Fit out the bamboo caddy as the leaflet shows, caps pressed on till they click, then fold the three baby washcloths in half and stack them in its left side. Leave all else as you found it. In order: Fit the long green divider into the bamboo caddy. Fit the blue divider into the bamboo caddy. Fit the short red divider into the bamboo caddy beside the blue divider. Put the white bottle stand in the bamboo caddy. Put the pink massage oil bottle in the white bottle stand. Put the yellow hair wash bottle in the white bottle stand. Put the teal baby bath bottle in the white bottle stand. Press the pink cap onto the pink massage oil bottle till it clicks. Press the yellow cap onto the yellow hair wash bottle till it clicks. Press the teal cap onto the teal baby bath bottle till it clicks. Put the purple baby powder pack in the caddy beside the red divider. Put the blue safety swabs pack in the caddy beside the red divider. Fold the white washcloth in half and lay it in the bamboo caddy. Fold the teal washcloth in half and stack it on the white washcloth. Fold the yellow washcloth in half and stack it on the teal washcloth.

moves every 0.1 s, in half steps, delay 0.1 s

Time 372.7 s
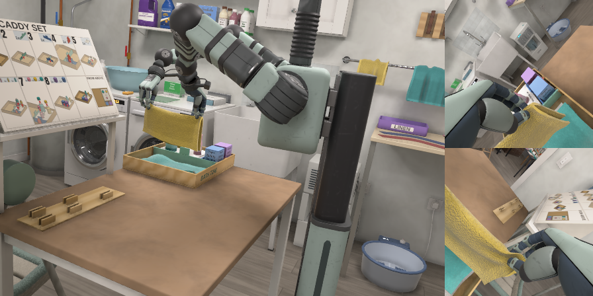C515 R436564606501600500460501408000t515538602i519550605m501545603r492536547e506493616 L482563588500600499460499408000t513463602i518450605m503450605r490456602e476490500

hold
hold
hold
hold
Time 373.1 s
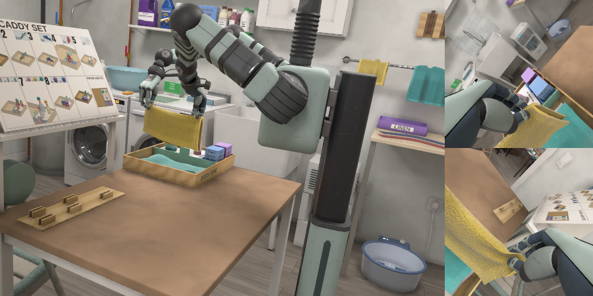C515 R436564606501600500460500408000t515538602i519550605m501545603r492536547e506492616 L482563588500600499460499408000t513463602i518450605m503450605r490456602e476490500

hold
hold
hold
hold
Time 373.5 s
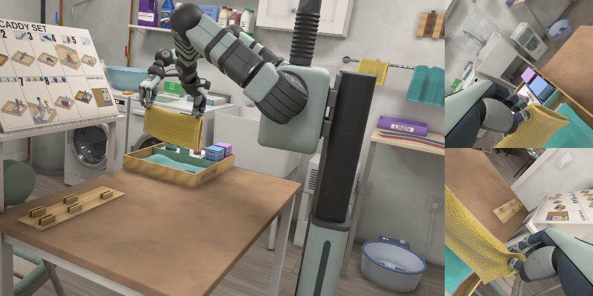C515 R436564606501600500460500408000t515538602i519550605m501545603r492536547e506493616 L482563588500600499460499408000t513463602i518450605m503450605r490456602e476490500

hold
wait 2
R504502500 L503502499
R506508501 L505506503
R509512505 L508508507
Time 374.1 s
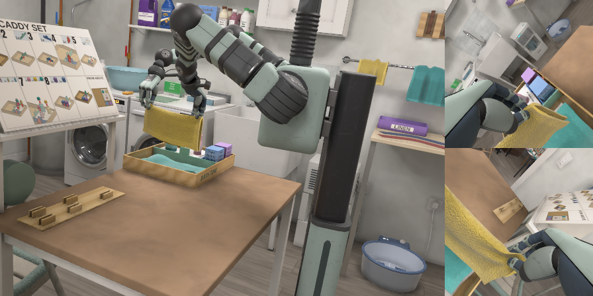C515 R436564607501600500460501408000t515538602i519550605m501545603r492536547e506493616 L482564588500600500460499408000t513463602i518450605m503450605r490456602e476491500

R510516506 L511510509503500499500
R512518507503502499500 L513512510503502499500
R511520509 L513514510
R511520509 L512514512
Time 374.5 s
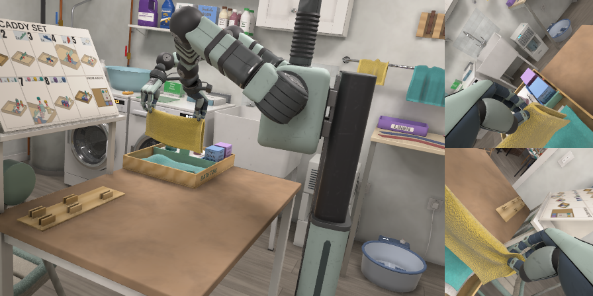C515 R438568609501600501459501409000t515538602i519551605m501545603r492536547e506493617 L484566590500600500460501408000t513463602i518450605m503450605r490456602e475492502

R513522510 L513514513503500499500
R513520510502500501500 L513514513
R513520510 L512512512
R512520507503502499500 L513512510503502499500
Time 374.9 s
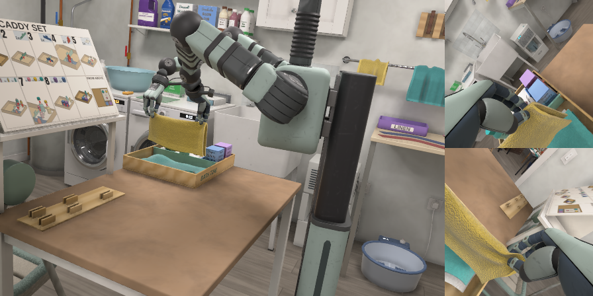C515 R440573611501600501459502409000t515538602i519551605m501545603r492536547e506494617 L486570594501600501460502409000t513463602i518450605m503450605r490456602e476495506

R512520507 L514514511
R511520509 L512514512
R513520510503500499500 L512514512503500499500
R509518508 L510514511
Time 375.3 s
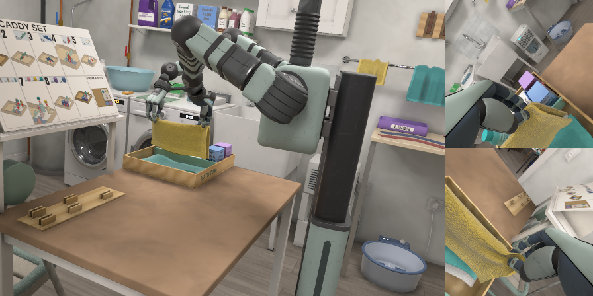C515 R442577614501600502459503409000t515538602i519551605m501545603r492536547e506496618 L488573597501600502459503409000t513463602i518450605m503450605r490456602e476497509

R507516504505500499500 L508512510505500499500
R506514506508500498500 L508512507506500497500
R505514503506500497500 L506512506506500497500
R505514503506500497500 L508512507508500498500
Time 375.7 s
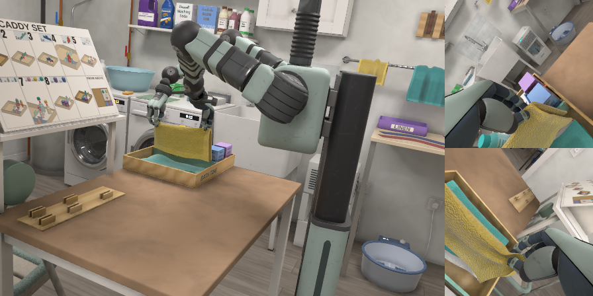C515 R443582616502600506459507409000t515538602i519551605m501545603r492536547e505496617 L490576600503600506459506409000t513463602i518450605m503450605r490456602e475500510

R506514506506500497500 L508512510
R506512506505500499500 L505510508505500499500i499523489
R505510503505500499500 L506508506506500497500
R504508500505500499500 L505506503
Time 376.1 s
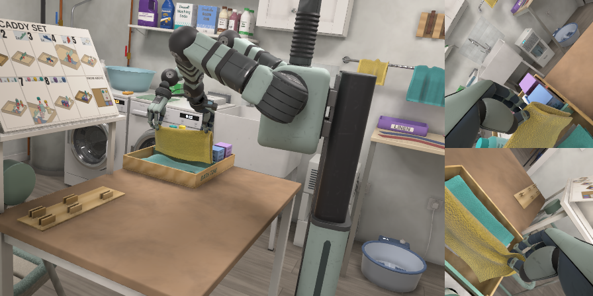C515 R444585618505599510459511409000t515538602i519551605m501545602r492536547e504498616 L491579602504599510459511409000t513463602i517450605m503450605r490456602e474504511

R503506499 L504506500503500499500
hold
L503500499
hold
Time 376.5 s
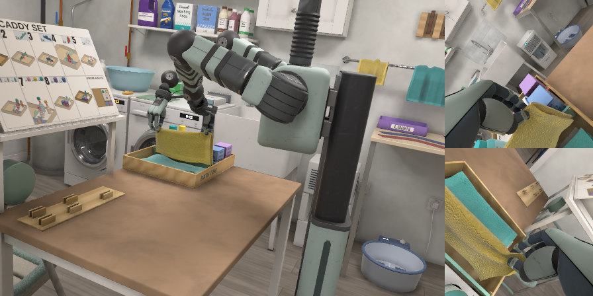C515 R444587618505599513459514410000t515538602i519551605m501545602r492536547e503498615 L492580603505599513459514410000t513463602i517450605m503450605r490456602e474506511

hold
hold
hold
hold
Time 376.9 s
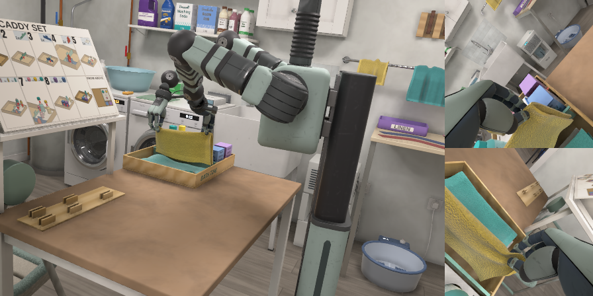C515 R444587619505599512459514410000t515538602i519551605m501545602r492536547e503498615 L492580603505599513459514410000t513463602i517450605m503450605r490456602e474506512

hold
hold
hold
hold
